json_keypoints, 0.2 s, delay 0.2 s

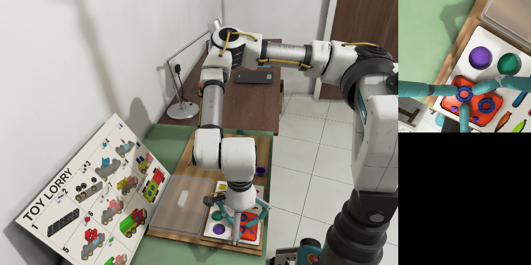R 342 162 13, 0 0 -100, 4 -100 0, 26, tips 0 -19 167, 17 10 168, -17 10 168. Camera 255 610 699, 30 -76 -58, -95 -30 -9
{"arm": {"points": [342.3, 162.1, 133.4, 340.9, 184.9, 13.4, 342.7, 138.9, 13.5], "thumb": [0.0, -18.7, 166.7], "index": [17.2, 9.6, 167.7], "middle": [-17.5, 9.6, 167.7]}}

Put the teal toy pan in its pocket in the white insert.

{"arm": {"points": [340.6, 158.7, 156.8, 341.2, 184.0, 37.1, 343.0, 136.6, 36.5], "thumb": [0.0, -20.1, 167.7], "index": [17.1, 9.3, 167.6], "middle": [-17.0, 9.2, 167.6]}}
